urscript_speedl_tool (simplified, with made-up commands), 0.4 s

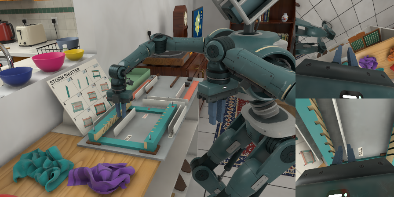R -151 530 1078, -1 100 0, 94 1 -34, 15. L 184 362 676, 0 100 0, -88 0 -48, 18. Base. Camera 616, -2 39 92, 100 5 0

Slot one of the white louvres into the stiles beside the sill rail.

right: speedl(in_tool([0.000, 0.001, 0.053, 0.00, 0.00, 0.00]), a=5)
right: rq_move(221)
left: speedl(in_tool([0.000, 0.000, 0.000, 0.00, 0.00, 0.00]), a=5)
left: rq_move(214)
set_base([0.000, 0.000, 0.000])
